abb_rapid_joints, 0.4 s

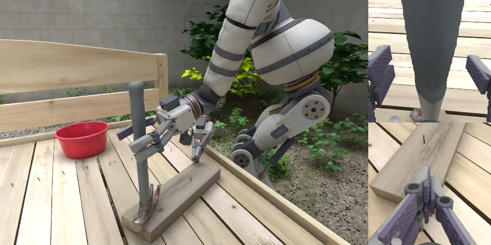R joints 72 -18 65 56 -36 -1 -92, 226 328 80, -6 89 -46, 100 7 0, 0. L joints 50 106 92 118 -28 70 -26, 282 643 258, 61 73 -32, 77 -64 0, 90. Torso joints 312. Camera 14 1058 470, 31 -89 -33, -95 -32 -1
T_ROB_R: MoveAbsJ [72.2,-17.6,65.3,56.0,-35.7,-0.6,-92.3], vmax, fine, tool0;
T_ROB_R: g_MoveTo 0.0;
T_ROB_L: MoveAbsJ [49.8,105.6,92.1,118.5,-27.9,69.7,-26.2], vmax, fine, tool0;
T_ROB_L: g_MoveTo 90.2;
Set_torso [311.7];

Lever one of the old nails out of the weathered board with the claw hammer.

T_ROB_R: MoveAbsJ [71.9,-18.3,63.9,53.7,-35.3,-0.8,-92.0], vmax, fine, tool0;
T_ROB_R: g_MoveTo 5.0;
T_ROB_L: MoveAbsJ [46.9,105.3,85.7,109.7,-50.8,59.5,-12.6], vmax, fine, tool0;
